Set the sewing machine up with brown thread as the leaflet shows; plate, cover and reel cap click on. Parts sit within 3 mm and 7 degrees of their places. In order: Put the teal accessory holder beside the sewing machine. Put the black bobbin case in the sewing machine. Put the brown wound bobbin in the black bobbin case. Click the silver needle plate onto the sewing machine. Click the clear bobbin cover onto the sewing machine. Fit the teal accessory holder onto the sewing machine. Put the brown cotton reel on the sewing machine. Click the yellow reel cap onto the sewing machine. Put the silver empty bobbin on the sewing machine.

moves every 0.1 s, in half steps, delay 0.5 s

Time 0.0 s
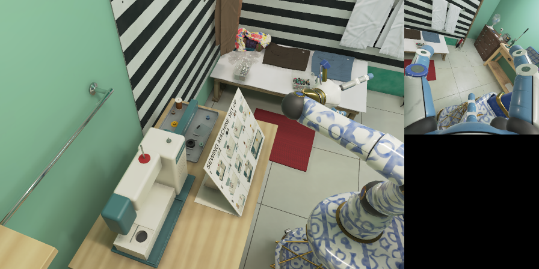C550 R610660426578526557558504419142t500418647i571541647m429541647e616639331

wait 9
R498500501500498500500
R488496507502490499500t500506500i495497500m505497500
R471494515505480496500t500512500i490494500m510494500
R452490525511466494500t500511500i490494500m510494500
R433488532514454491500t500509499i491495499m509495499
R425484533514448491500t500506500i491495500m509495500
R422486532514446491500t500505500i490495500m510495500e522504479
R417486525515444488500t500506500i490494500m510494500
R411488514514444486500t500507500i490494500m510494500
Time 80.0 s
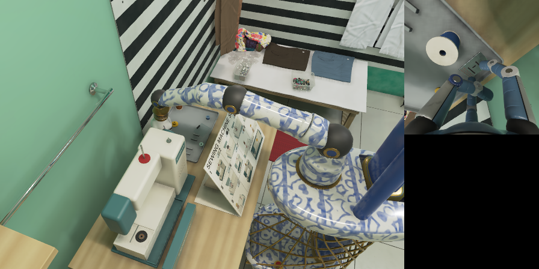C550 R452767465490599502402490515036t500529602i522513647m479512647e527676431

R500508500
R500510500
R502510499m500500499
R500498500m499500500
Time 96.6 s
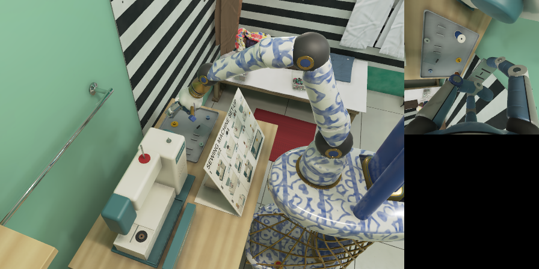C550 R479707448453586518422450537055t500529602i534521648m466517647e575612407

R480488381486492509500
R474494381486492509500
R472504382488494509500
R470512383489494506500
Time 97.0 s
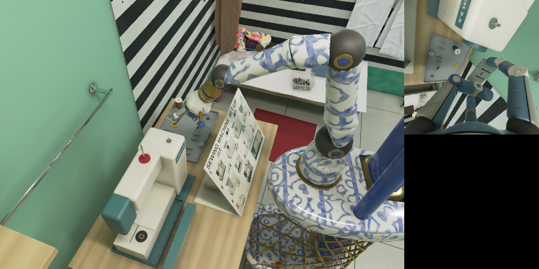C550 R482696425446583511424446537055t500529602i534521648m466517647e587608401

R470524383491494505500
R472538387493494503500
R473552395496496500500
R474564403501496497500
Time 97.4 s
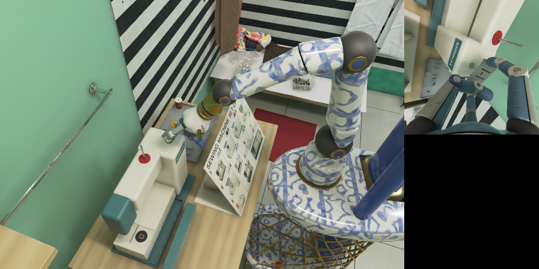C550 R477694400440580501426444538055t500529602i534521648m466517647e587608398

R474578414506498493500
R475590424509500490500
R475600435510502488500
R474604442512502487500
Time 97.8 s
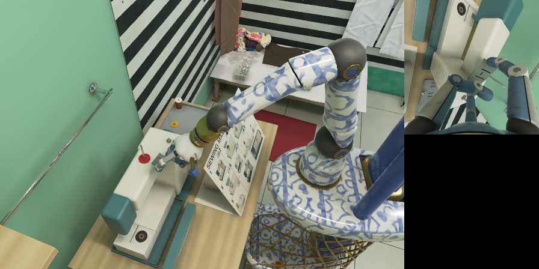C550 R471700375438579494426445538055t500528602i534521648m466517647e577611391

R469606447515502488500
R465606453517502487500
R454598470517502487500
R447582486515502490500
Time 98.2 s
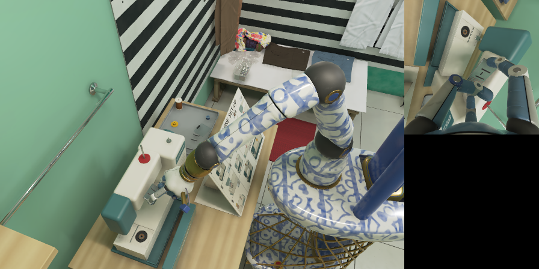C550 R466717357444583497422448535055t500529602i534521648m466517647e563620375

R454558498512502493500
R470534501507500497500
R486514503504500499500
R495504504
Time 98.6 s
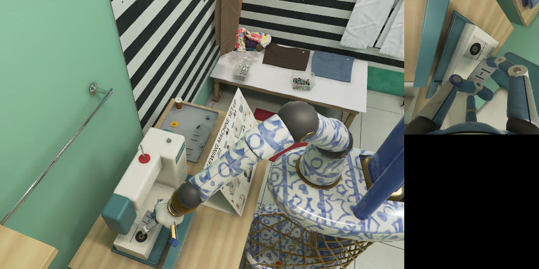C550 R459740346453588507417453532055t500528602i534521648m466517647e549638362

hold
hold
hold
hold
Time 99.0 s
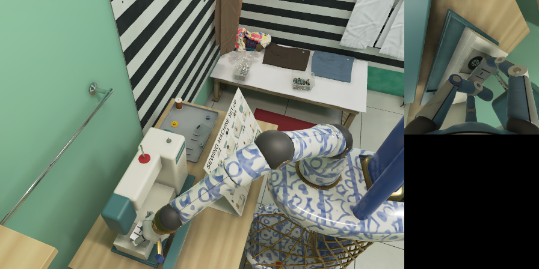C550 R451750345457589514416455529055t500529602i534521648m466517647e542650359

R498502501501498504500
R498504501504496509500
R497508503508496514500
R495508504509496518500
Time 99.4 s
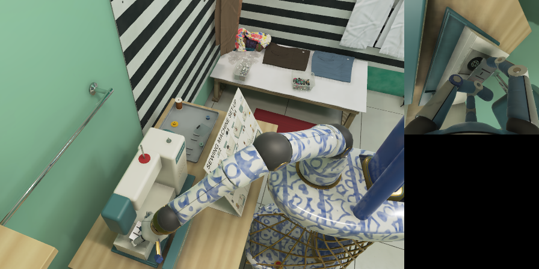C550 R451751346457589515416455529055t500529602i534521648m466517647e541650359

R495510504510494520500
R495510504512494519500
R495514504511496517500
R494514502508496516500
R496512501
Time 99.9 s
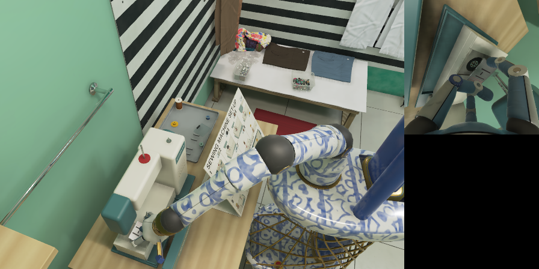C550 R450752346451585517418448525055t500528602i534521648m466517647e544651353

R500510500
R498506501501500502500
Rm509498499
hold
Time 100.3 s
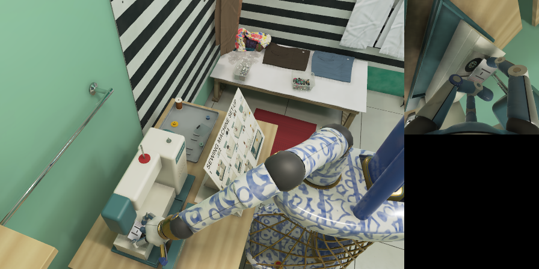C550 R449755347440577520425437518055t500529602i534521648m466517647e549656344

hold
R496500501499500498500
R490498502499502496500m510498498
R480496503498502494500i489498498m508498499
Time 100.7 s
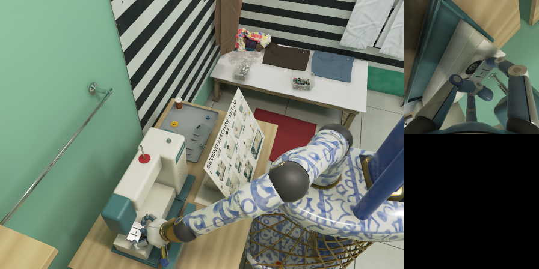C550 R449756347437575521427434517055t500528602i534521648m466518647e551658342

R475496503500502494500
R474496506
R477498507499500498500
R483500506
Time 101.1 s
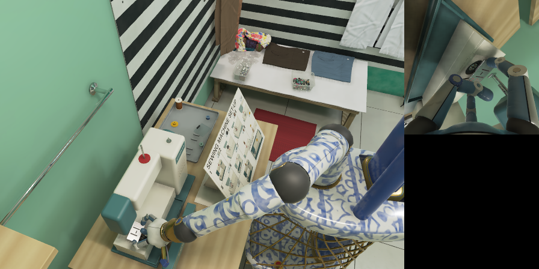C550 R448756347438575521426434517055t500529602i533521648m465518648e549658343

R489502504
hold
hold
hold
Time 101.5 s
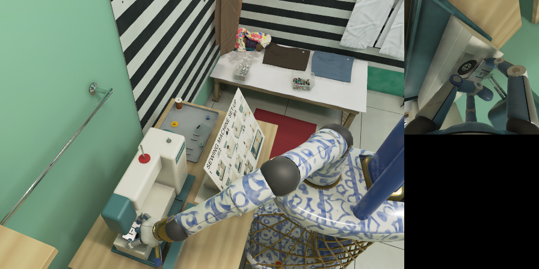C550 R443755348440577522425437518055t500529602i532520647m464517648e544659348

hold
hold
hold
R500500500
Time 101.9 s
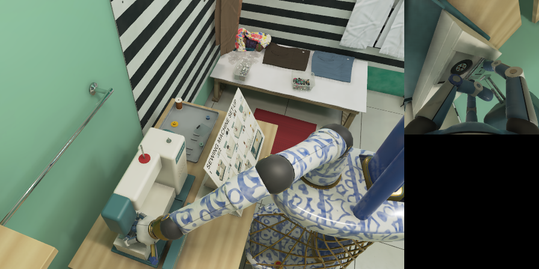C550 R441755348441578521424437518045t500529602i523519646m472516647e543659349

R499502498
hold
R500502500
R500504500
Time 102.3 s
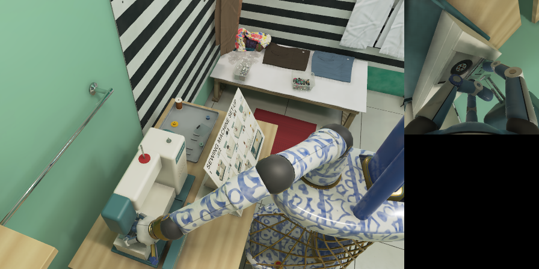C550 R441755348440577521424437518044t500529602i523519646m473516647e543659348

R500502500
R500502500
R502502499
R504502499
R504502499
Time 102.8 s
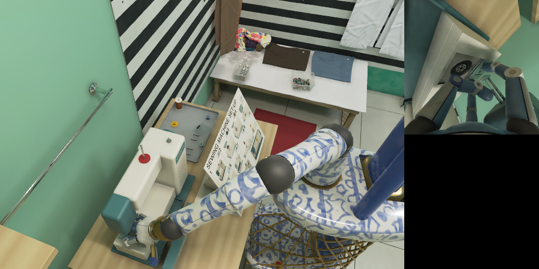C550 R441755348440577521425437518044t500529602i522520645m473516647e543660348

R504502499
R504500499
R504500499
R502502499
hold
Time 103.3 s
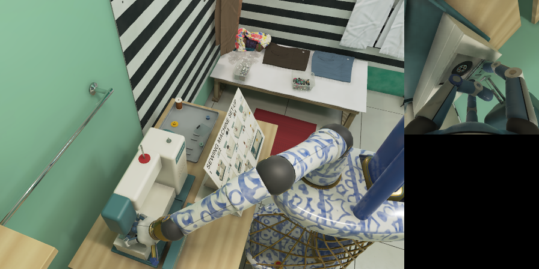C550 R442756348440577521425437518044t500528602i522520645m473516647e544660348

hold
hold
R498498501
R496496500498502501500
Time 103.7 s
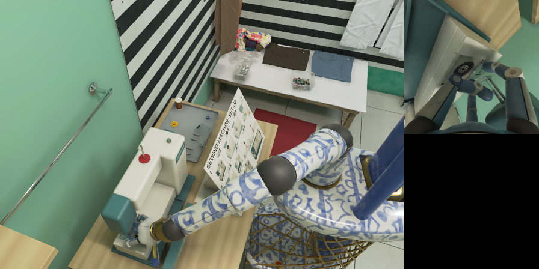C550 R442756347440577521425437518045t500529602i522521646m473517647e544660347

R492496501495504504500
R488496502494508507500
R490498502496506506500
hold
R500500500499500503500
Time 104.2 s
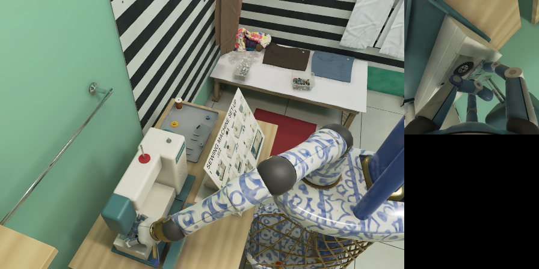C550 R442755347440577521425437519044t500529602i522519646m473516647e544660348

R500500500
hold
hold
R501506502
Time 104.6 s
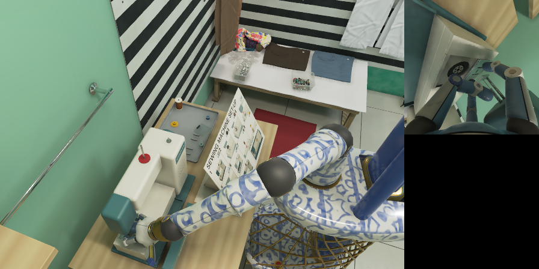C550 R440755348439576521428435523044t500529602i523519646m473516647e544661347

R501512502
R500514500
R500518500
R500520500
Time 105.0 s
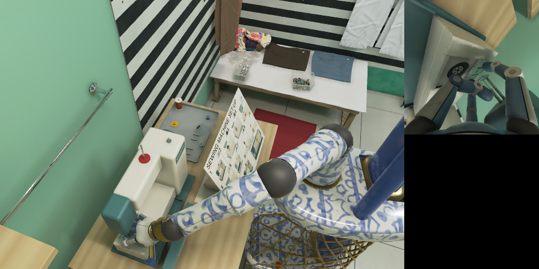C550 R440755347438576521428435524044t500529602i523519646m473516647e544661347

R498520501i500497500
R496522501m501495500
R496524501i500496500m501496500
R496524501
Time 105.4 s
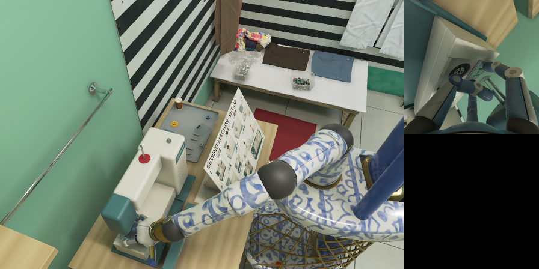C550 R440756347437575521429434524046t500528602i522521645m473519646e544662346

R495524504
R495524504
hold
hold
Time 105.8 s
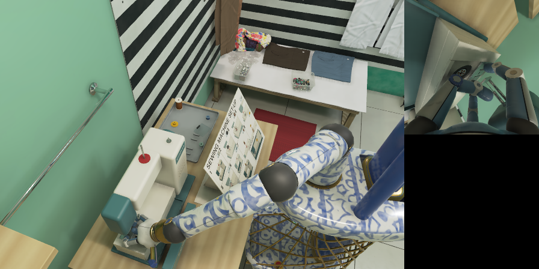C550 R441757347437574522429433523048t500529602i522523645m472522646e545663345

R506498498
R519490495496498489500
R539470490491494478500m501495500
R554452484490490469500i500498500
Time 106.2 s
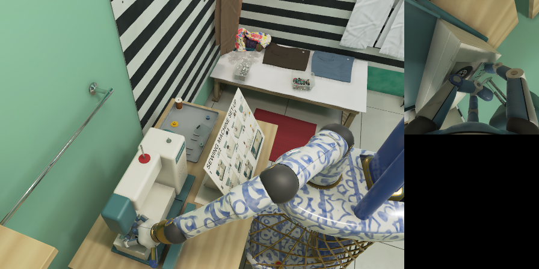C550 R441757347436574522430433523049t500528602i522524645m472523646e545664344

R555444481490490468500i500499500
R547452482490490469500
R528472489492494479500
hold
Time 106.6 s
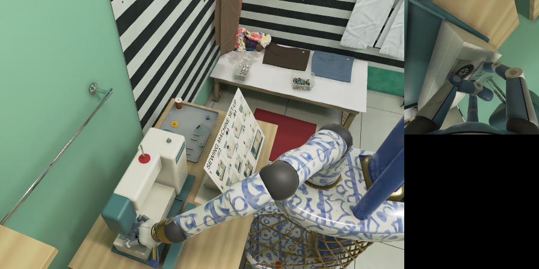C550 R445755346442579519425438523045t500529602i522519645m473518646e545657348

hold
R506492500499498498500
R514484503499496498500
R521476505499496496500
